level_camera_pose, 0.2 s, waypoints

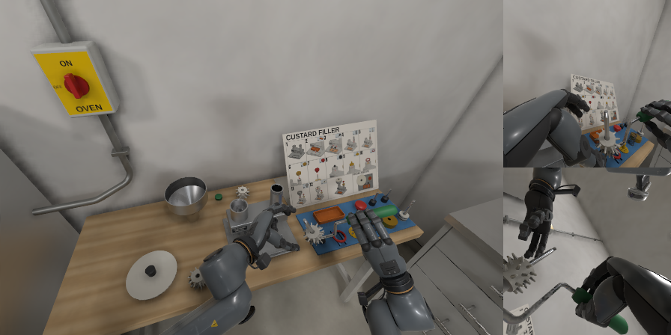R 266 442 326, -14 -15 98, -48 -86 -20, 19, tips 17 25 124, 25 60 124, 6 60 125, -14 60 121. L 105 481 327, 84 51 20, 5 29 -96, 79, tips 17 1 124, 28 -95 125, 6 -94 124, -13 -40 67. Base. Camera 670, 0 64 77, 100 0 0
R566610332486485598452414480019t500500500i500500500m500500500r500500500 L526620332584551520505529404079t500500500i500500500m500500500r500500500 B500500500

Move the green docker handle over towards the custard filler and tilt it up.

R566610332486485598452414480004t505535487i499483493m500489496r500497499 Lt500499500i500501500m500501500 B501500463
